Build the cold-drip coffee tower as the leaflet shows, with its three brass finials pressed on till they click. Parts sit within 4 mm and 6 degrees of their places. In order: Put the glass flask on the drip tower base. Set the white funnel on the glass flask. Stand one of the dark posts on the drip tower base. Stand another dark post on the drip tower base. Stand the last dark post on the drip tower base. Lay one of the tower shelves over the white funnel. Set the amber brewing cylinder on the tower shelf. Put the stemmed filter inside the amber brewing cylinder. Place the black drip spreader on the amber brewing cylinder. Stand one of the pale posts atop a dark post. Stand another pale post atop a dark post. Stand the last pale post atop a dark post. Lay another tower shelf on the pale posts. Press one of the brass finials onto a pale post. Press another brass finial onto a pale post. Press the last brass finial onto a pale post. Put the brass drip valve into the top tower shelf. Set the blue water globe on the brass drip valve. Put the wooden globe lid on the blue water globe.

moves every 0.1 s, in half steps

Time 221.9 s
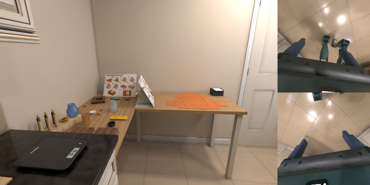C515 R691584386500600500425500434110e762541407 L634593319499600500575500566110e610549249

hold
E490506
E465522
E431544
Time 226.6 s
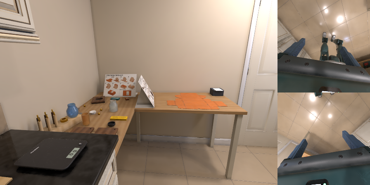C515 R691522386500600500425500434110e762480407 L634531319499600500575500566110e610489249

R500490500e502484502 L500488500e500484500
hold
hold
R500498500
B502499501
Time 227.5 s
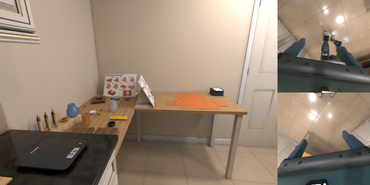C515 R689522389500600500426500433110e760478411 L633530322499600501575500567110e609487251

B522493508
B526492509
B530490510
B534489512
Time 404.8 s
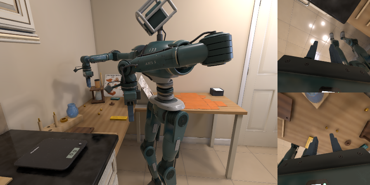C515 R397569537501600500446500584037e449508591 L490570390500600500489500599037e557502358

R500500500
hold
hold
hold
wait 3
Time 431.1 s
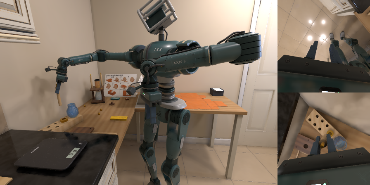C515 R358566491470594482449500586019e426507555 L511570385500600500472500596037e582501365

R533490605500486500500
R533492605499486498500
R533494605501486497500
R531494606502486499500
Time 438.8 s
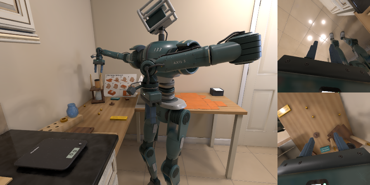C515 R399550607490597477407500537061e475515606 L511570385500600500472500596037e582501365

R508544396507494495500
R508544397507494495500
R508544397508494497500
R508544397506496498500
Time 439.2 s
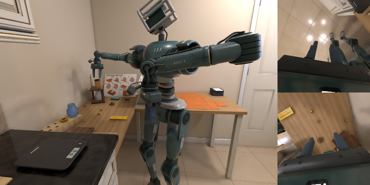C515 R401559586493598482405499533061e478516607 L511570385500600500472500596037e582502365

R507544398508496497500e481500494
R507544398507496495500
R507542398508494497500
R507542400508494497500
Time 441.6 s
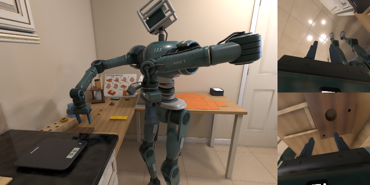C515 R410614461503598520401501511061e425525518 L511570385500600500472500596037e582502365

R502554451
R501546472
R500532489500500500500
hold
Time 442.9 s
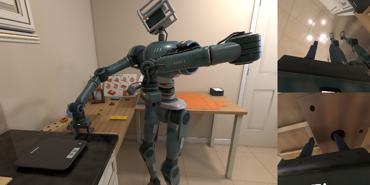C515 R410632454502598521400499510061e434538502 L511570385500600500472500596037e582502365

hold
R499504498
hold
R500500500500500500460
R500500500500500500460
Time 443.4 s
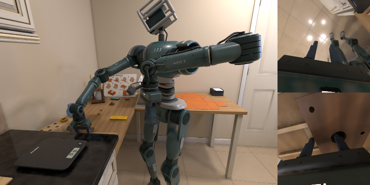C515 R410633454501598521400499510060e435540501 L511570385500600500472500596037e582502365

R500500500500500500460
R500500500500500500460
R500500500500500500460
R500500500500500500490
R500500500500500500490
R500500500500500500490
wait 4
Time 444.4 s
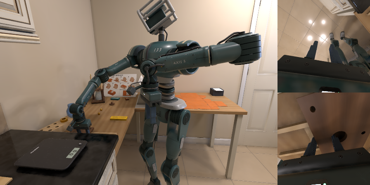C515 R410633454501598521400499510044e435540501 L511570385500600500472500596037e582502365

R500474500
R499446503
R496416508498498501500
R500400519500496500500
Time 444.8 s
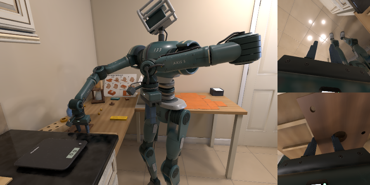C515 R409624455501598520400500509044e431533506 L511570385500600500472500596037e582502365

R497396539500496500500
R496404561500496500500
R492420581502494499500
R495434593502494499500
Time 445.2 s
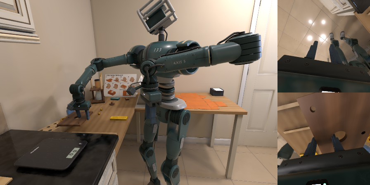C515 R409604466501598520400499506044e424520522 L511570385500600500472500596037e582502365

R494446604502496499500
R493452606500496500500
R492456609500494500500e508464607
R492458609
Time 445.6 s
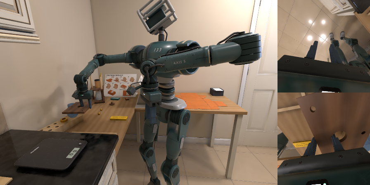C515 R407594488500598520400500502044e424513545 L511570385500600500472500596037e582502365

R493456606502496499500
R493456606502496499500
R491456607502494499500
R491458607500494500500
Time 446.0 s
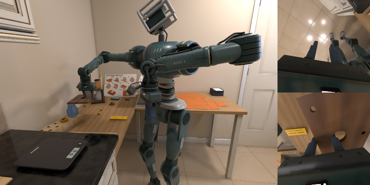C515 R406585510500598520400500499044e430509566 L511570385500600500472500596037e582502365

R493456606
R493456606501496502500
R493456606503494501500
R493458606502494499500
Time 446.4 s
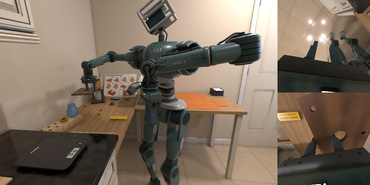C515 R404576532499598520400500495044e443510585 L511570385500600500472500596037e582502365

R493456606500496500500
R494456608500496500500
R493456606501496502500
R493458606503496501500
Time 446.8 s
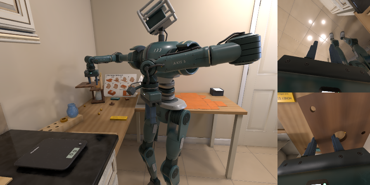C515 R403567554498598520400500491044e457514597 L511570385500600500472500596037e582502365

R492458604502496499500
R491456607500496500500
R492456604501494502500e541514520
R493456606501494502500e538512516
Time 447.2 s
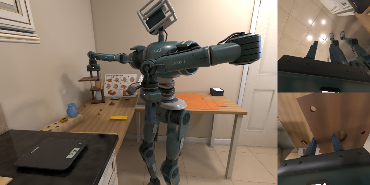C515 R401558577498598520401500488044e467516602 L511570385500600500472500596037e582502365

R492458604e528492513
R492458604500496500500e524472513
R492456604503494501500e519468510
R492454604503494501500e513474508
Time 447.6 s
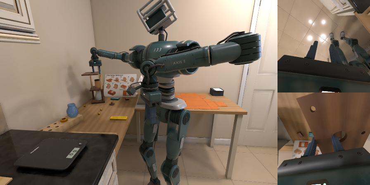C515 R399549599497598520401501485044e472513605 L511570385500600500472500596037e582502365

R493458606501494502500e506482504
R491460607
R491472607501496502500
R492490603503494501500
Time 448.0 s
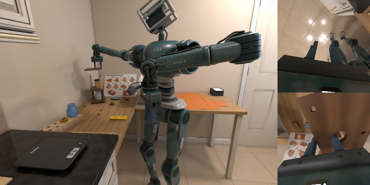C515 R398541621497598519402500481044e471509605 L511570385500600500472500596037e582501365

R493520587
R492546562501496502500
R494554532
R498544511
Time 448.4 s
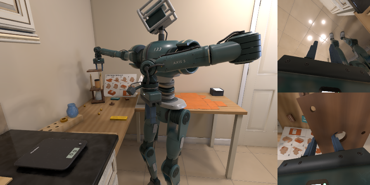C515 R397548635496598519402500479044e470509604 L511570385500600500472500596037e582501365

R498524501e503512503
R499508498e500508500
R499500498500500500500
hold
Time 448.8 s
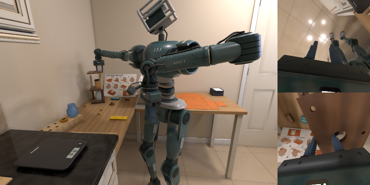C515 R397552636496598520402500479044e470510604 L511569385500600500472500596037e582501365

R498498501
R495502515
R491508529501500502500
R489512540
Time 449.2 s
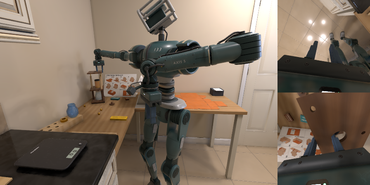C515 R396553638496598520402500479044e468510603 L511570385500600500472500596037e582501365

R486512545
R489508540501502502500
R491506529
R495502515
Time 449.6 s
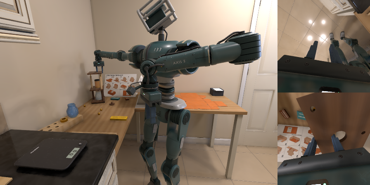C515 R394555646496598520402500479044e462510600 L511570385500600500472500596037e582501365

hold
R500498500
hold
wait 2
R502500499
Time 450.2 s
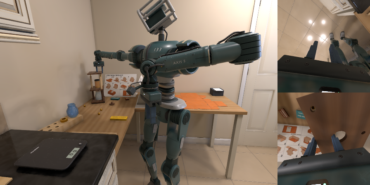C515 R393555647496598520402500479044e461509600 L511570385500600500472500596037e582501365

R503504501
R503508501
R501508502
R500508500
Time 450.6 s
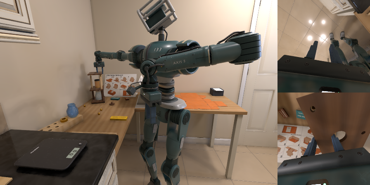C515 R394557647496598520402500479044e462510600 L511570385500600500472500596037e582501365

R500508500
R500510500
R500510500
R499510498
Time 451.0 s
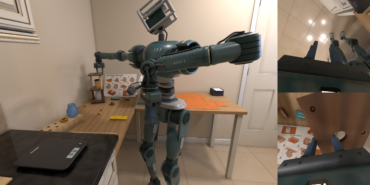C515 R394559647496598520402500479044e462510600 L511570385500600500472500596037e582501365

R499508498
R500508500
R500508500
R500510500
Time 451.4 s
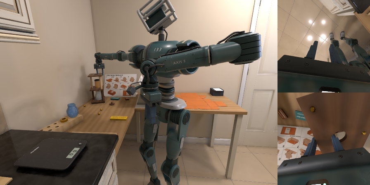C515 R394561647496598520402500479044e462510600 L511570385500600500472500596037e582501365

R500510500
R500506500
R500498500
hold
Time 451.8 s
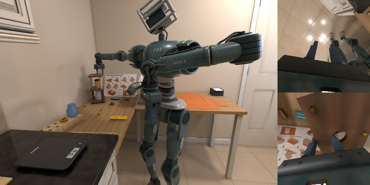C515 R394562647496598521402500479044e462510600 L511570385500600500472500596037e582501365

hold
hold
hold
hold
R499500498500500500516
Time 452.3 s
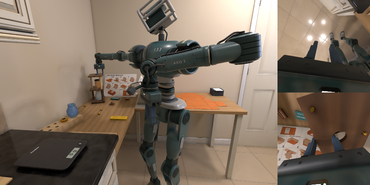C515 R394562647496598521402500479044e462510600 L511570385500600500472500596037e582501365

hold
hold
hold
R501496502
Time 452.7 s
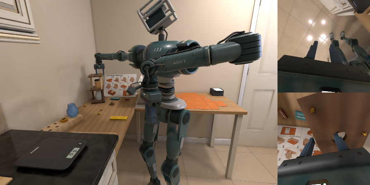C515 R394562647496598521402500479060e462510600 L511570385500600500472500596037e582501365

R501474502
R501448497
R502428489497508499500
R506424475493518498475
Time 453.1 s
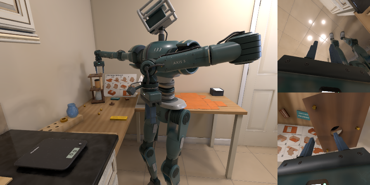C515 R394553646496598520402500481060e462509600 L511570385500600500472500596037e582501365

R510448450491528499500
R515480427489534498500
R516504414489536498500e534510520
R515516410487538500500e536514519
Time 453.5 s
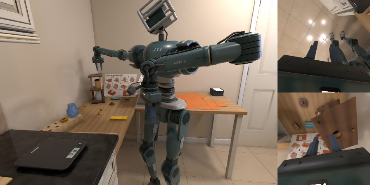C515 R396546633500599513400500503035e465509602 L511570385500600500472500596037e582502365

R515522410487538500500e531512517
R518526411485538501500e531508515
R517526409485538501500e530510513
R515526410486538503500e527514510 Le500502500
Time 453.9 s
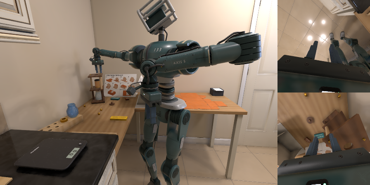C515 R399551615501600505405500530035e472511605 L511570385500600500472500596037e582502365

R513526411489538504500
R513526411487538505500
R514526412487538505500
R512526413489538506500
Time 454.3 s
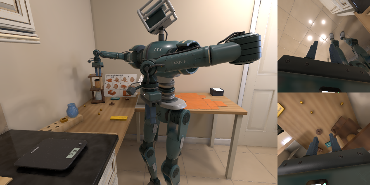C515 R402556597497600497416500554035e477513607 L511570385500600500472500596037e582502365

R512526413489538506500e518516504
R513524415490538508500
R511524416490538508500
R511526416490538508500
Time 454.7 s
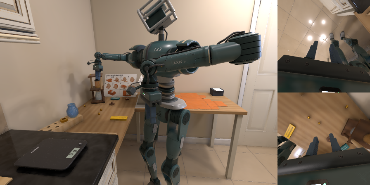C515 R404562579490599492434499575035e481515607 L511570385500600500472500596037e582502365

R511524416493538509500
R509526418493538511500e497504499
R509532418493536511500e493506498
R508538425493536511500e485506495
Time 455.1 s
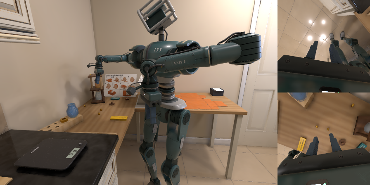C515 R407568561480598491456499590035e480516607 L511570385500600500472500596037e582502365

R508548432495538510500
R505558441495538510500
R503570454497538510500
R503576465498538511500
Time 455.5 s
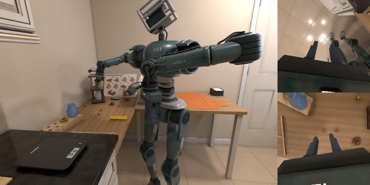C515 R408579549471596495481499598035e475514606 L511570385500600500472500596037e582502365

R501582478498538513500
R499584490498538513500
R496584499500538513500
R494586502500538513500
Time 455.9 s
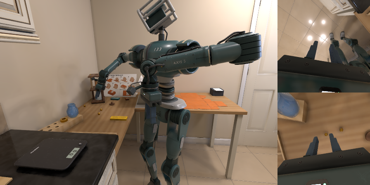C515 R408597546462592504508499600035e464513601 L511570385500600500472500596037e582502365

R497586503500538513500
R498584505502538512500
R498576505503534509500e429514442
R499568503503528508500e443522448
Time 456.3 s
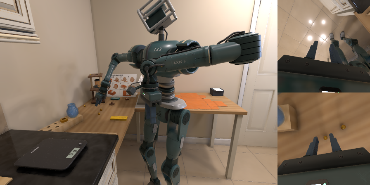C515 R407614547457589515533499595035e449514591 L511570385500600500472500596037e582502365

R501556502499516504500e465526461
R500542500e481520477
R500522500500502500500e492512490
hold
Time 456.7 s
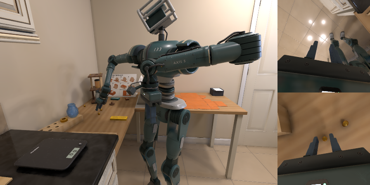C515 R408624547457588519539500592035e444519585 L511569385500600500472500596037e582502365

hold
hold
R502514499
R504530499
